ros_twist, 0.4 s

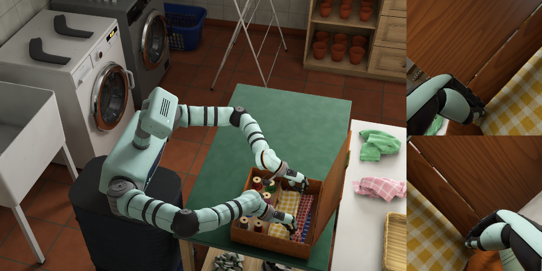R 731 -95 75, 37 0 -93, 93 0 37, 0, tips 13 37 105, 18 47 105, 4 42 106. L 739 102 75, 36 0 -93, -93 0 -36, 0, tips 12 -31 104, 19 -38 104, 4 -40 104. Base. Camera 799 -1126 1550, -26 67 -69, 95 31 -5

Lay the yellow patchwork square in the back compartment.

right_twist: {linear: {x: 0.047, y: 0.000, z: -0.032}, angular: {x: 0.00, y: -0.01, z: 0.00}}
right_gripper: {position: 0.000}
right_thumb: {thumb_x: 0.000, thumb_y: 0.000, thumb_z: 0.000}
right_index: {index_x: 0.000, index_y: 0.000, index_z: 0.000}
right_middle: {middle_x: 0.000, middle_y: 0.000, middle_z: 0.000}
left_twist: {linear: {x: 0.048, y: 0.001, z: -0.032}, angular: {x: 0.00, y: -0.01, z: 0.00}}
left_gripper: {position: 0.000}
left_thumb: {thumb_x: 0.000, thumb_y: 0.000, thumb_z: 0.000}
left_index: {index_x: 0.000, index_y: 0.000, index_z: 0.000}
left_middle: {middle_x: 0.000, middle_y: 0.000, middle_z: 0.000}
cmd_vel: {linear: {x: 0.000, y: 0.000}, angular: {z: 0.000}}
